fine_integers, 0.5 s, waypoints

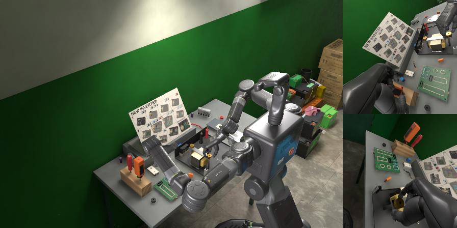R 296 72 115, 0 -1 -100, 62 78 -1, 18, tips 16 24 124, 15 71 125, 6 43 72, -10 41 62, -21 39 56. L 357 430 273, 0 0 -100, -75 66 0, 20, tips 17 -22 107, 17 -72 108, 6 -43 74, -10 -40 66, -21 -39 59. Base. Camera -526 1189 1375, 58 -57 -57, -70 -71 -1
29555,7210,11534,10289,29614,-153,1758,1575,2415,12439,1467,7058,12542,618,4289,7162,-1005,4087,6150,-2143,3916,5557,35733,42976,27331,-12986,28600,17,2025,1672,-2220,10669,1666,-7157,10767,639,-4332,7389,-984,-4035,6602,-2125,-3908,5949,0,0,0

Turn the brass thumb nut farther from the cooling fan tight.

29627,7245,11568,-192,31404,-49,1759,1471,2405,12438,1466,6973,12577,588,4357,7362,-1016,4071,6522,-2143,3916,5957,35765,43016,27354,-12986,28603,20,2091,1691,-2191,10690,1640,-7159,10758,640,-4393,7367,-990,-4012,6540,-2101,-3901,5953,-4,16,-1
